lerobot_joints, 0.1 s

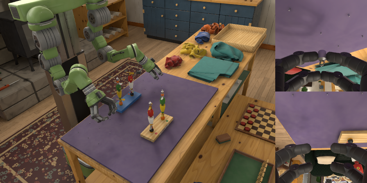R joints 14 -24 56 100 48 -116 -62, 532 -271 955, 63 0 -78, 0 100 0, 30, tips 18 -23 131, 18 23 131, -18 23 131, -18 -23 131. L joints -10 -39 68 87 5 -112 -6, 485 261 899, 44 45 -78, -72 70 0, 10, tips 19 14 130, 18 -12 131, -18 -7 130, -18 7 130. Torso joints 658. Base. Camera 1180 -847 1679, -52 64 -57, 81 59 -7
{"right_j1.pos": 14.1, "right_j2.pos": -23.5, "right_j3.pos": 55.6, "right_j4.pos": 100.3, "right_j5.pos": 47.5, "right_j6.pos": -115.9, "right_j7.pos": -61.8, "right_grip.pos": 24, "right_thumb_x.pos": 18.4, "right_thumb_y.pos": -23.2, "right_thumb_z.pos": 131.0, "right_index_x.pos": 18.4, "right_index_y.pos": 23.0, "right_index_z.pos": 130.7, "right_middle_x.pos": -18.4, "right_middle_y.pos": 23.2, "right_middle_z.pos": 130.8, "right_ring_x.pos": -18.4, "right_ring_y.pos": -23.0, "right_ring_z.pos": 130.8, "left_j1.pos": -9.8, "left_j2.pos": -39.0, "left_j3.pos": 68.3, "left_j4.pos": 87.2, "left_j5.pos": 5.0, "left_j6.pos": -111.7, "left_j7.pos": -6.0, "left_grip.pos": 8, "left_thumb_x.pos": 18.7, "left_thumb_y.pos": 14.1, "left_thumb_z.pos": 130.3, "left_index_x.pos": 18.4, "left_index_y.pos": -12.0, "left_index_z.pos": 130.8, "left_middle_x.pos": -18.4, "left_middle_y.pos": -7.1, "left_middle_z.pos": 129.7, "left_ring_x.pos": -18.4, "left_ring_y.pos": 6.5, "left_ring_z.pos": 129.8, "t1.pos": 657.9, "forward.pos": 0.0, "left.pos": 0.0, "turn_left.pos": 0.0}

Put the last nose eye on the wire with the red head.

{"right_j1.pos": 14.0, "right_j2.pos": -23.4, "right_j3.pos": 55.6, "right_j4.pos": 100.2, "right_j5.pos": 47.5, "right_j6.pos": -115.9, "right_j7.pos": -61.9, "right_grip.pos": 24, "right_thumb_x.pos": 18.4, "right_thumb_y.pos": -23.1, "right_thumb_z.pos": 131.0, "right_index_x.pos": 18.4, "right_index_y.pos": 23.3, "right_index_z.pos": 130.7, "right_middle_x.pos": -18.4, "right_middle_y.pos": 23.1, "right_middle_z.pos": 131.2, "right_ring_x.pos": -18.4, "right_ring_y.pos": -22.9, "right_ring_z.pos": 131.2, "left_j1.pos": -13.8, "left_j2.pos": -45.5, "left_j3.pos": 73.6, "left_j4.pos": 95.9, "left_j5.pos": 11.1, "left_j6.pos": -115.8, "left_j7.pos": -14.4, "left_grip.pos": 5, "left_thumb_x.pos": 18.7, "left_thumb_y.pos": 12.6, "left_thumb_z.pos": 129.7, "left_index_x.pos": 18.4, "left_index_y.pos": -9.6, "left_index_z.pos": 129.9, "left_middle_x.pos": -18.4, "left_middle_y.pos": -5.7, "left_middle_z.pos": 128.9, "left_ring_x.pos": -18.4, "left_ring_y.pos": 4.8, "left_ring_z.pos": 129.0, "t1.pos": 657.9, "forward.pos": 0.1, "left.pos": 0.0, "turn_left.pos": 0.0}
